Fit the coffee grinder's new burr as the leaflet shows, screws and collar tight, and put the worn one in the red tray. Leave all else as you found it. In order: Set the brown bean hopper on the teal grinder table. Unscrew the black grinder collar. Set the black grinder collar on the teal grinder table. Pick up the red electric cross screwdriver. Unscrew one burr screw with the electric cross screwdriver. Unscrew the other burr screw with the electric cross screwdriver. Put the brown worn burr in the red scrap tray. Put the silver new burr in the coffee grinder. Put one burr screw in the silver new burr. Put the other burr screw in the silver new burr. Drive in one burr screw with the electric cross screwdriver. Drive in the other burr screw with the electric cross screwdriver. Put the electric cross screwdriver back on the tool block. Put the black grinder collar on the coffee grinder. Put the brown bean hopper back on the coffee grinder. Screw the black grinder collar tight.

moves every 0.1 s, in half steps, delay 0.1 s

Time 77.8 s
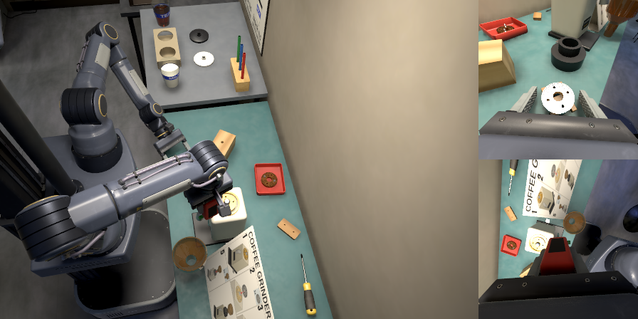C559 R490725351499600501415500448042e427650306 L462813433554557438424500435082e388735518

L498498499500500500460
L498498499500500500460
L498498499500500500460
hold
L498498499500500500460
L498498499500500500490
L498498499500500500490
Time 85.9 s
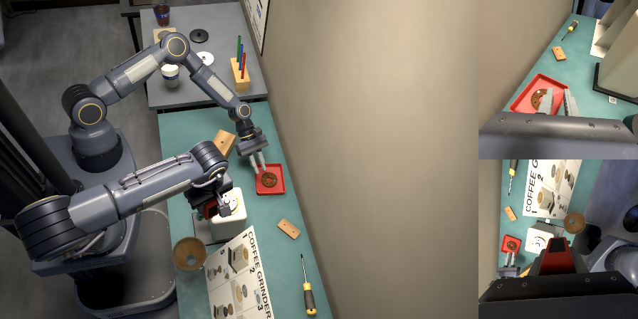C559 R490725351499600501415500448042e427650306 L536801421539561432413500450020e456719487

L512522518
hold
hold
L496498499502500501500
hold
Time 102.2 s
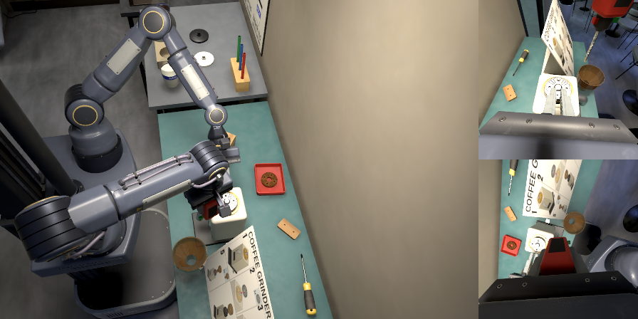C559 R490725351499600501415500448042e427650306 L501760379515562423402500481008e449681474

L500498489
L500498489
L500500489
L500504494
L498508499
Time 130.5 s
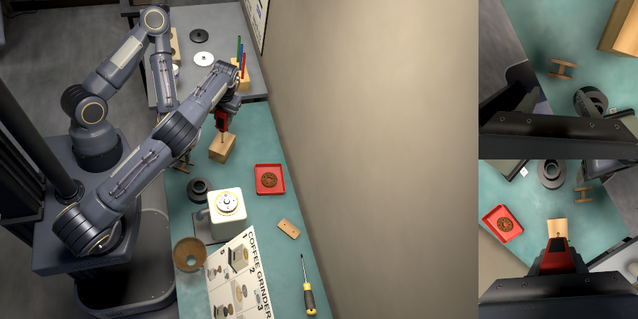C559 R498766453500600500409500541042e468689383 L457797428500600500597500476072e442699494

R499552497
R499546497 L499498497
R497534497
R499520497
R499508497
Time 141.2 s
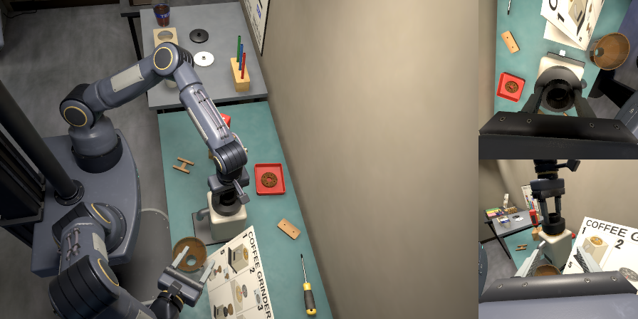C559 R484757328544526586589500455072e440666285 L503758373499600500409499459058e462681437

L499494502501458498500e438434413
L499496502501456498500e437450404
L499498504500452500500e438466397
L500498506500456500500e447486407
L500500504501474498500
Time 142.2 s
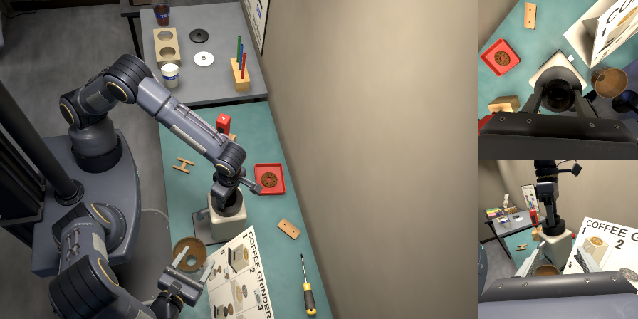C559 R484757328544526586589500455072e440666286 L503760373500600500442500419058e441666405

hold
R479516498 L497500501500546500500e501502496
R459536494 L497500501500592500500
R445554491 L497502501500608500500
R441564491 L499500502500608500500
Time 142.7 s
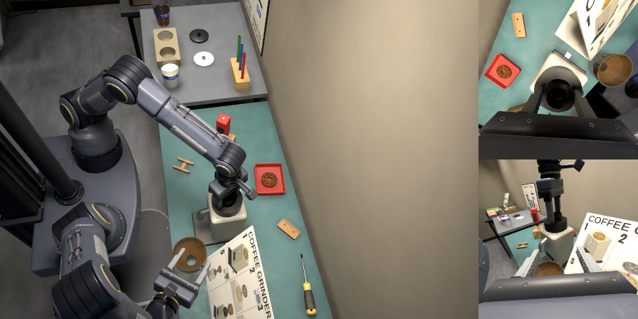C559 R480761327544526586589500455072e441669283 L503761373500600500418500443058e441666406

R442574489 L499500502500610500500
R447582492 L499500502500610500500
R457590494 L499500502500612500500
R471594497 L501500503500612500500
R490592498 L501500503500608500500
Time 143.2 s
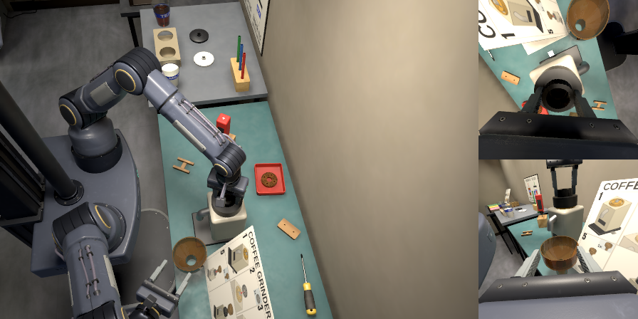C559 R466782324544525586589500455072e446689269 L502761373500600500409500542058e446666414

R502588501 L501500503500608500500
R509572504 L502500501500608500500
R511552504 L502500501500612500500
R507526503498500499500 L502500501500610500500
R502508501 L502500501500612500500
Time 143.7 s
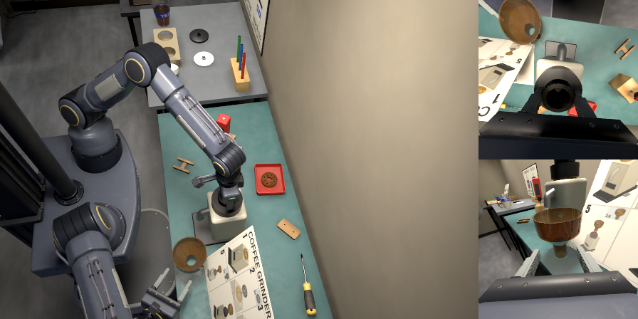C559 R467803325544525586589500455072e450712262 L502761373500600500488500599058e450669422

R500500500 L503500499500610500500e523522529
L503500499500608500500
L503500499500610500500
L503500499498612499500
L501500498498612499500
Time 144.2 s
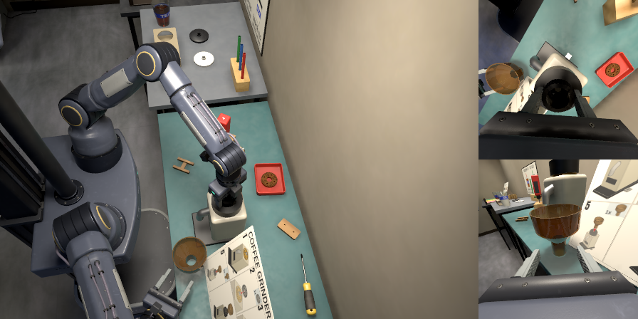C559 R467805325544526586589500455072e450713262 L502761374500600501580500561058e455673429

L501500498498610499500
L501500496498610499500
L499500497500608500500
L499500497500610500500
L499500497499612502500e520530519
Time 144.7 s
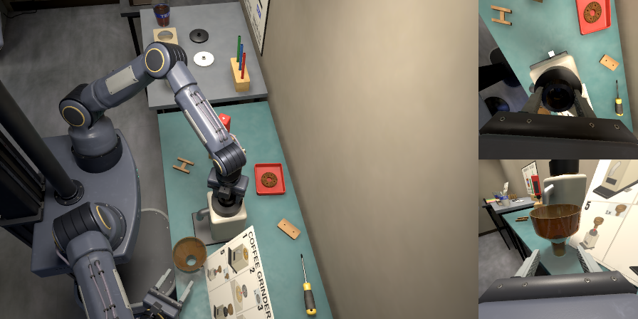C559 R467804325544526586589500455072e450713262 L503761374500600501593500462058e459678434

L499500497499612502500
L499500497499608502500
L498500499500610500500
L498500499500610500500
L498500499500610500500e516532513
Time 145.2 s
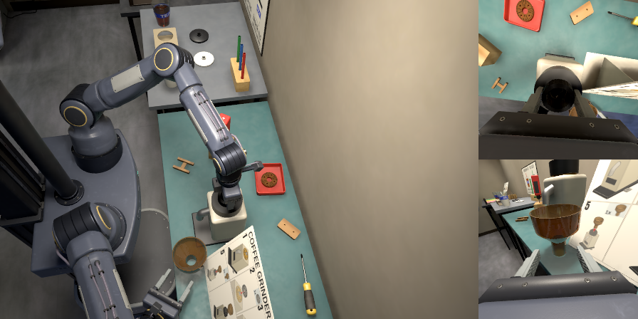C559 R467804325544526586589500455072e450713262 L503761374500600500504500400058e464685439

L498500499500612500500e520540515
L497500501500612500500
L497500501500604500511e517536511
L499500502500564500500
hold
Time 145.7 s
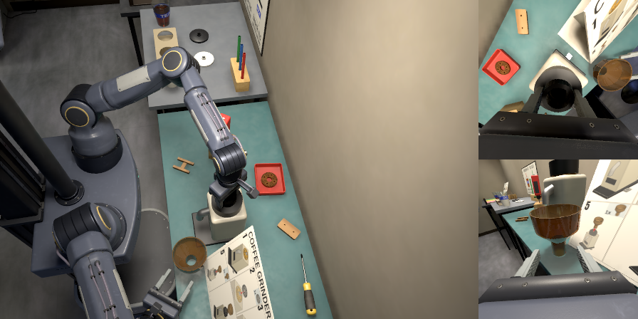C559 R467804324544526586589500455072e450712262 L503761373500600500423500436058e467692443

hold
hold
hold
hold
hold
R506502517 L496500500500452500500e500498496
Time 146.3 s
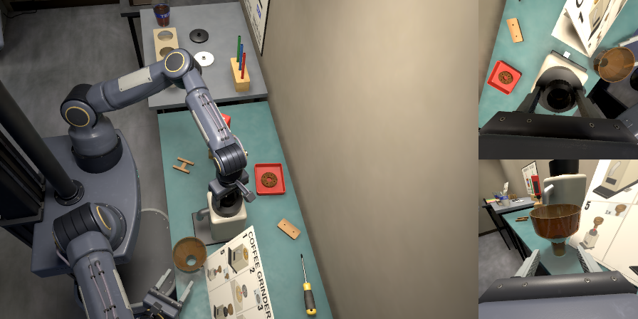C559 R467804325544526586589500455072e450712262 L503761373500600500417500444069e468693443

R514508534 L496500500500402500500
R520512542 L497498501500384500500
R520512542 L499496502500384500500
R518512540 L497498501500382500500e491480490
R514510534 L497498503500380500500
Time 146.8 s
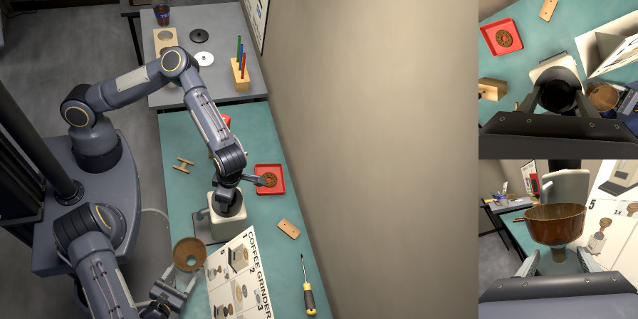C559 R471807333543526586589500455072e453716263 L503761373500600500482500402069e466689441

R512508529 L497498503500380500500
R508506523 L497498501500382500500
R505504519 L497498501500384500500e491482485
R507502516500500500465 L497498501500384500500
L499498502500380500500
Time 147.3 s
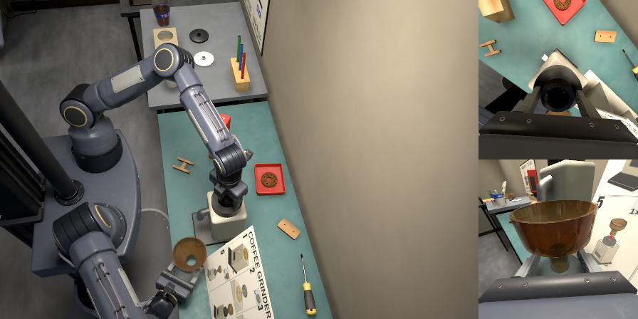C559 R475809340544526586589500455072e456720265 L503761373500600500580500439069e463683438

R499500504 L497498501500382500500
L497498501500384500500e488482482
L497498501500384500500
L497498503500384500500
L497498501500382500500
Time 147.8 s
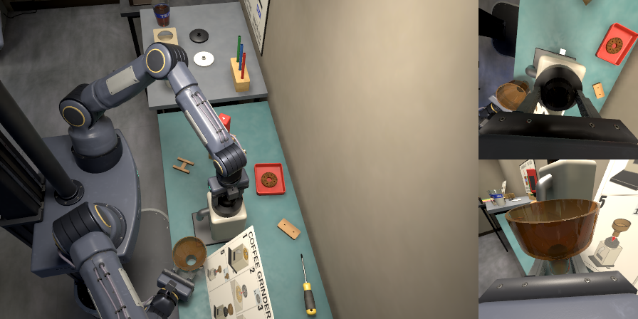C559 R475810341543526586589500455040e457721265 L503761373500600500589500545069e459677433

L497498501500384500500
R499498502500500500496 L497498501500380500500e487486478
L497498503500382500500
L499500502500382500500
L497498501500384500500
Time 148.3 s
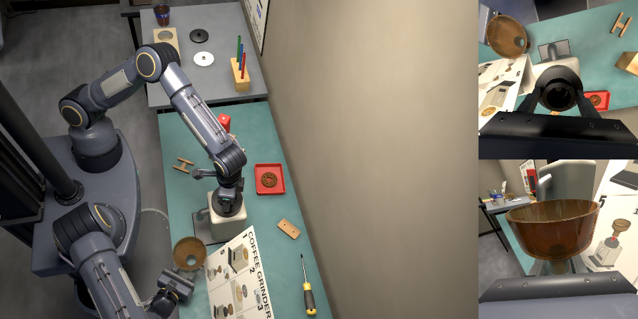C559 R476810341543526586589500455040e457721265 L503761373500600500488500599069e453671425

L497498501500384500500
L497498501500382500500
L497498501500382500500e484492474
L497498501501384498500
L497500503501380498500
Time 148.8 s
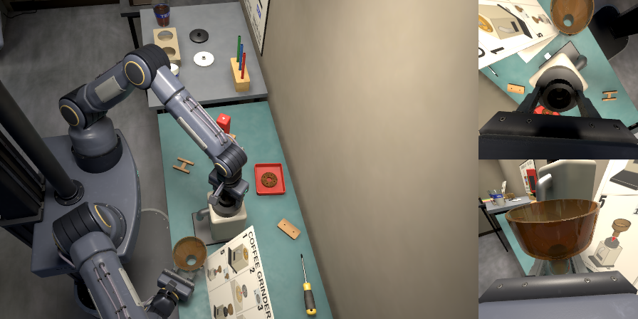C559 R476810341543526586589500455040e457721265 L503761373500600500411500545069e449668419

L497498501500380500500
L497498501500382500494
L497500503500382500500
L497500503500390500460e469498442
L499498502500432500460
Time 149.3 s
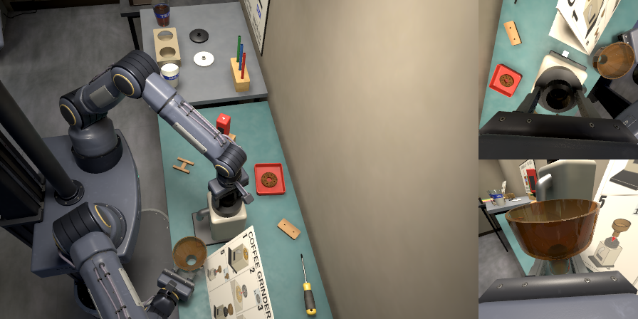C559 R476810341543526586589500455040e457721265 L503761373500600500420500440069e444666410

L500496500501476498460
L500496500501498498490
L500496500501500498490
L500496500501502498490
hold
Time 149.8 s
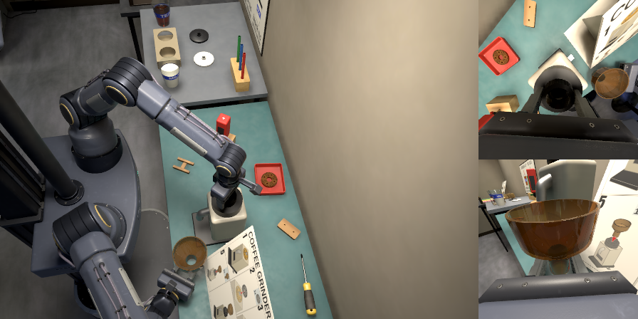C559 R476810341543526586589500455040e457721265 L503762373499600500443500418058e441666404

hold
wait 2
L500496500499548497500e497500492
L500496500499594497500
L500496500499610497500
L500496500498614499500
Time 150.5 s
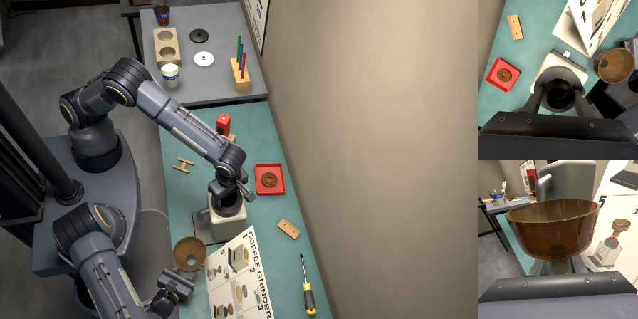C559 R476810341543526586589500455040e457721265 L503762373499600500408500460058e442666406

L500496500498612499500
L500496500498614499500
L500496500498612499500
L500496500498610499500
L500496500498612499500
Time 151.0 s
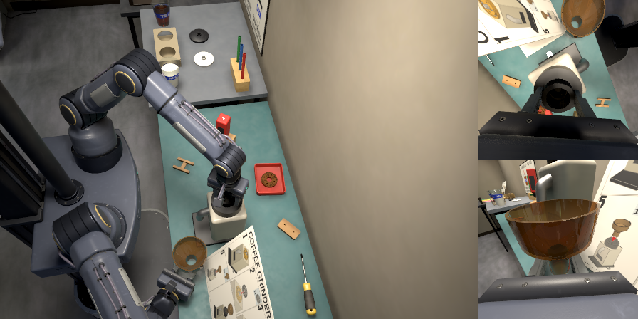C559 R476810341543526586589500455040e457721265 L503762373500600501413500549058e445666412

L500496500498614499500
L500496500497614501500
L500496500499614502500
L500496500500612500500
L500496500500614500500
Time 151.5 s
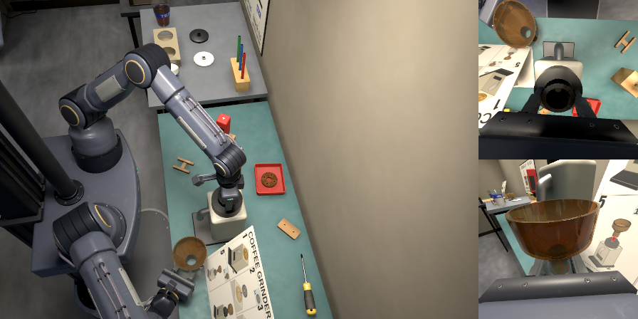C559 R476810341543526586589500455040e457721265 L503762374500600500498500600058e450668420

L500496500500614500500
L500496500500614500500e522522531
L500496500500612500500
L500496500500610500500
L500496500500612500500
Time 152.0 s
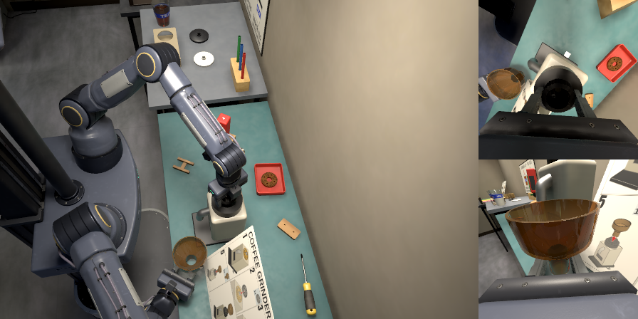C559 R476810341543526586589500455040e457721265 L503762374500600500590500544058e455673429

L500496500500614500500
L500496500500614500500
L500496500500612500500
L498496499500614500500
L498496499500614500500
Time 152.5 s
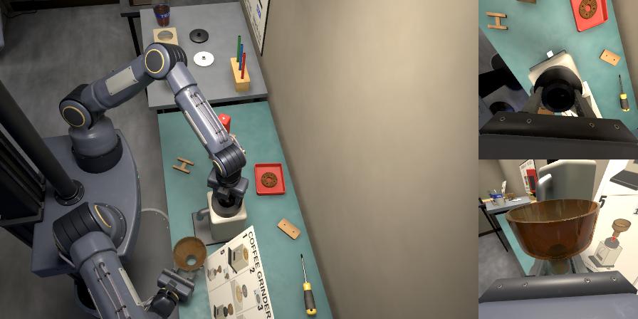C559 R476810341543526586589500455040e457721265 L503762374500600500589500454058e459677433

L498496499499614502500e520528521
L498496499499614502500
L498496499499610502500
L498496499500610500500
L498496499500614500500e518532514
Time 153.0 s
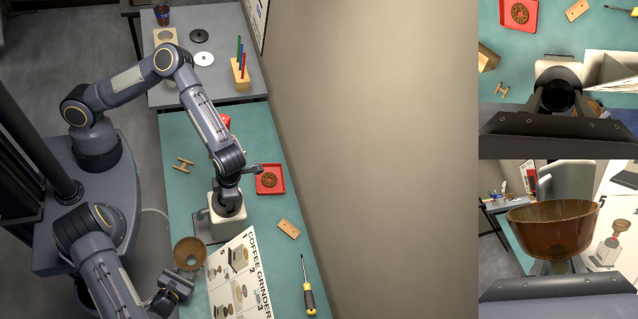C559 R476810341543526586589500455040e457721265 L503762373500600500495500400058e463684439

L498496499500614500500e519538516
L500496500500610500500
L498496499500600500511e517536511
L500496500500570500500e517538511
L500496500500528500500
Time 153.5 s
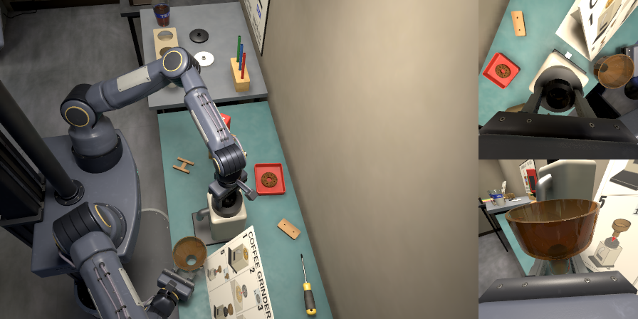C559 R476810341543526586589500455040e457721265 L503762373500600500419500442058e467693443

hold
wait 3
R497498501
hold
hold
L497498503500452500500
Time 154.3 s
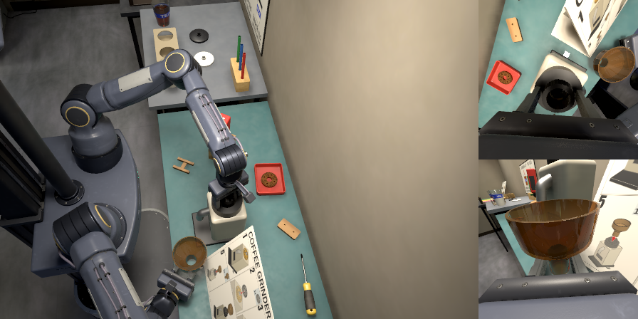C559 R475810341543526586589500455040e457721265 L503762373500600500417500444069e468694443

L497498503500404500500
L497498501500386500500e492482493
L497498501500384500500
L497498501500384500500
L497496501501384498500
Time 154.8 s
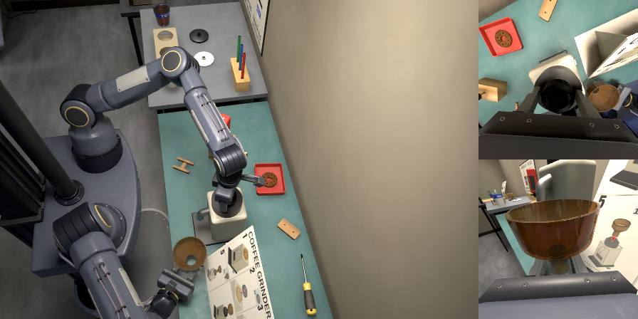C559 R476810341543526586589500455040e457721265 L503762373499600500481500402069e466689441

L497498501501382498500e490480487
L497498501500384500500
L499500504500384500500
L499498502500386500500
L497498501500384500500
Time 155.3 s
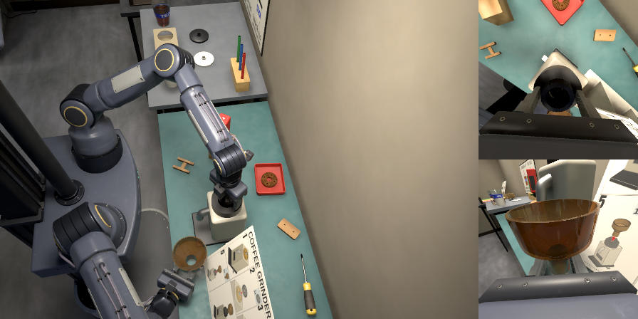C559 R476810341543526586589500455040e457721265 L503762373500600500578500437069e463683438

L497498501500384500500e489482485
L497498501500384500500
L497498501500384500500
L497498501500386500500
L497498503500384500500
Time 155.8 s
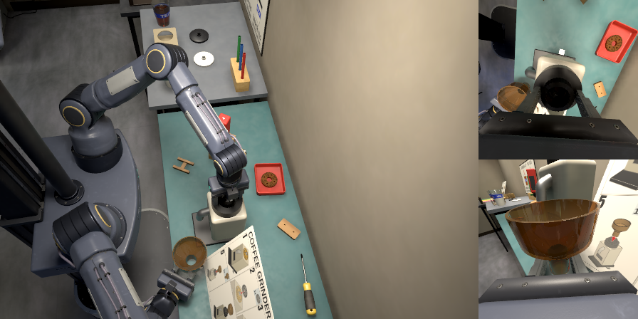C559 R476810341543526586589500455040e457721265 L503762373500600500591500541069e459677433

L497498503500384500500e486484481
L497498501500386500500
L497498501500384500500
L497498501501386498500
L497498501501384498500
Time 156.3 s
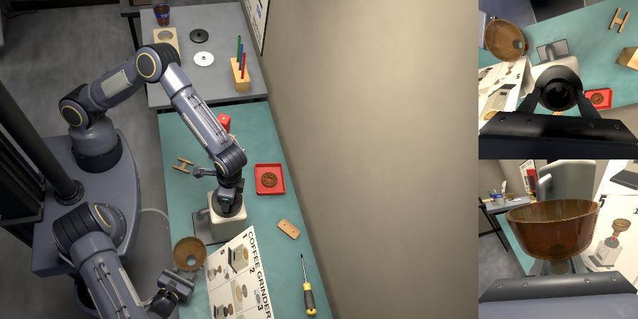C559 R476810341543526586589500455040e457721265 L503762373500600500506500600069e454672427

L497498501500382500500e486490475
L499498502500384500500
L499500504500384500500
L497498501498384499500
L497498501498384499500
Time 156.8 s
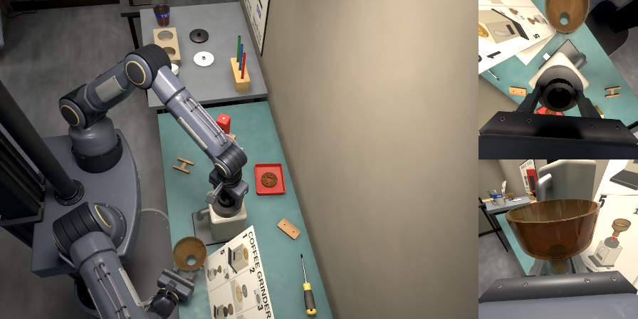C559 R476810341543526586589500455040e457721265 L503762373500600500414500552069e449668419

L497498503500384500500
L497500503500386500494
L497498501500384500500e484498470
L497498501500394500460e480500459
L497498501500432500460
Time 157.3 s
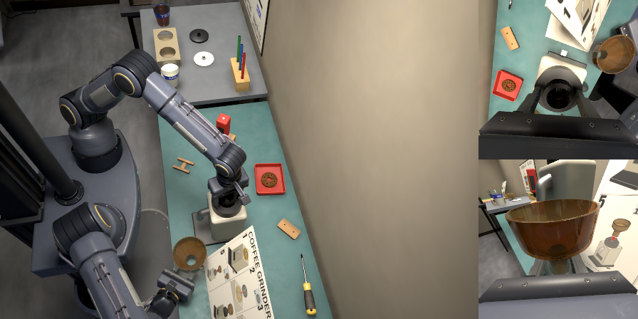C559 R475810341543526586589500455040e457721265 L503762373500600500420499440058e443666408

L497500501501478498490
L497500501501496498490
L497500501500500500490
hold
hold
hold
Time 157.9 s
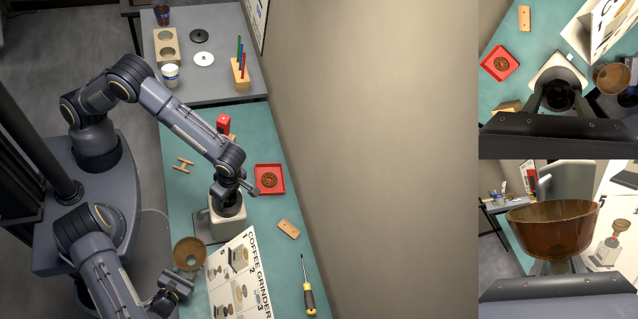C559 R475810341543526586589500455040e457721265 L503762373500600499434500425058e442666407

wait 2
L497500501502546501500
L497500501502590501500
L497500501501606498500
L499500502501606498500
L499500502500608500500
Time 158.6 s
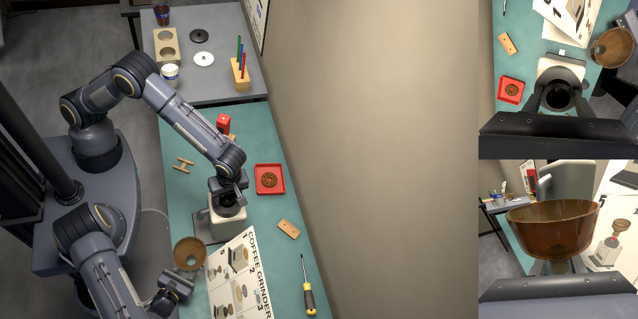C559 R476810341543526586589500455040e457721265 L503762373500600500402500478058e444666411

L499500502500606500500
L499500502498604499500
L499500502498606499500
L499500502498608499500
L502500501498606499500
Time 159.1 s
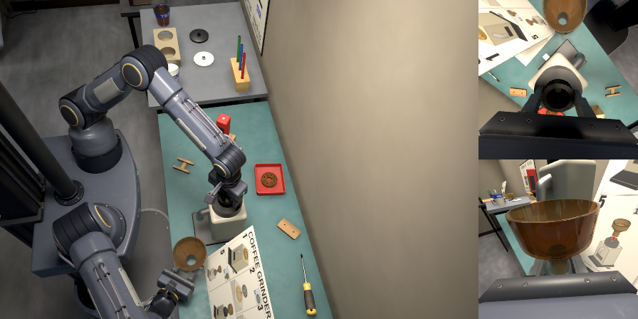C559 R475810341543526586589500455040e457721265 L502762373500600500428500570058e448668418

L502500501500606500500
L502500501500604500500
L502500501500608500500e522518531
L502500501500608500500
L502500501500608500500
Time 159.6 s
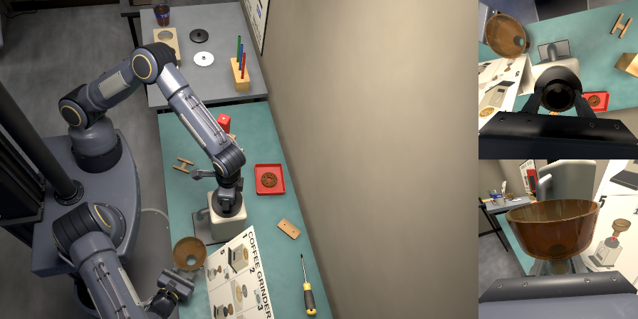C559 R475810341543526586589500455040e457721265 L502762374500600500530500595058e454672427

L503500499500606500500
L501500498500606500500
L501500498500606500500
L501500498500606500500
L501500498500606500500
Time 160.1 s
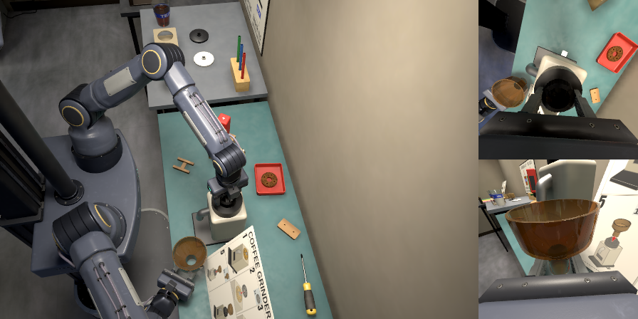C559 R475810341543526586589500455040e457721265 L503762374500600501596500527058e458676432

L501500498498608499500e520526521
L499500497500606500500
L499500497499604502500
L499500497499600502500
L499500497499584502500
